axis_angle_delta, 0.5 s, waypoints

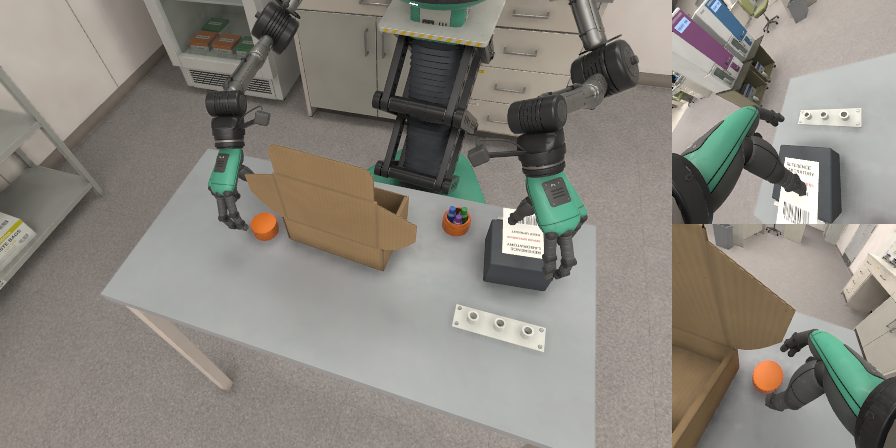R 660 -190 68, 1 34 -94, 100 -4 0, 73, tips 15 2 125, 24 91 125, 6 91 125, -10 40 66, -22 39 59. L 583 350 127, -1 1 -100, -73 -69 0, 96, tips 15 12 123, 23 -106 124, 6 -106 125, -10 -40 66, -22 -39 60. Base. Camera 1054 270 747, -50 -33 -80, -43 90 -9

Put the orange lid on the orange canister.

right position: 0.2 1.5 -4.2; gripper: 7.2; thumb: 0.0 0.1 0.0; index: -0.1 0.0 0.0; middle: 0.0 -0.2 0.0; ring: 0.0 0.0 0.0; little: 0.1 0.0 0.0
left thumb: 0.0 -0.1 0.0; index: 0.0 0.0 0.0; middle: 0.0 0.0 0.0; ring: 0.0 0.0 0.0; little: 0.0 0.0 0.0
